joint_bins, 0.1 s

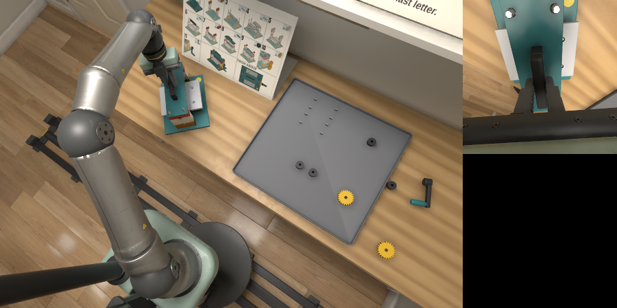R joints -47 42 -20 73 11 79 -14, 513 327 159, -15 -13 -98, 67 -75 0, 16. Torso joints 468. Base. Camera 267 -207 958, 17 27 -95, 54 -83 -14

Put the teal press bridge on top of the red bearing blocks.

128 128 128 128 128 128 128 69 128 128 128 128
